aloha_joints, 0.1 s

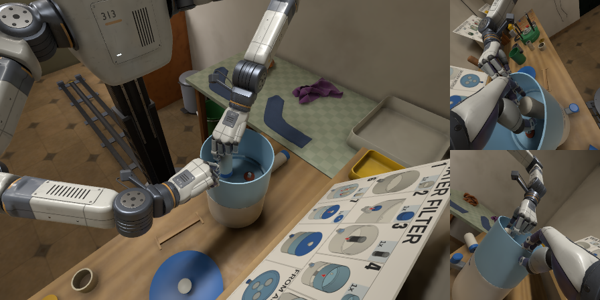R joints 58 46 -76 90 142 -47 -86, 514 -64 267, 0 57 -82, 0 82 57, 1, tips 15 38 124, 24 54 126, 6 53 125, -10 43 56, -22 42 51. L joints 105 32 -128 112 93 -21 -2, 463 35 255, 0 0 -100, -25 97 0, 36, tips 15 -12 124, 15 -82 125, 6 -43 74, -10 -40 66, -21 -40 59. Torso joints 854. Base. Camera 803 -268 781, -49 44 -75, 68 73 -2
[1.838, 0.567, -2.237, 1.950, 1.631, -0.368, -0.041, 0.37, 0.015, -0.012, 0.124, 0.015, -0.082, 0.125, 0.006, -0.043, 0.074, -0.010, -0.040, 0.066, -0.021, -0.040, 0.059, 1.013, 0.811, -1.319, 1.563, 2.480, -0.824, -1.500, 0.01, 0.015, 0.038, 0.124, 0.024, 0.054, 0.126, 0.006, 0.053, 0.125, -0.010, 0.043, 0.056, -0.022, 0.042, 0.051, 0.854, 0.000, 0.000, 0.000]

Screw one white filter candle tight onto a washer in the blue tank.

[1.837, 0.579, -2.229, 2.017, 1.207, -0.413, 0.516, 0.38, 0.015, -0.012, 0.124, 0.015, -0.081, 0.125, 0.006, -0.043, 0.074, -0.010, -0.040, 0.066, -0.021, -0.040, 0.060, 1.011, 0.811, -1.316, 1.564, 2.483, -0.823, -1.503, 0.00, 0.019, 0.056, 0.117, 0.022, 0.045, 0.122, 0.005, 0.042, 0.118, -0.010, 0.042, 0.056, -0.021, 0.042, 0.051, 0.853, 0.000, 0.000, 0.000]
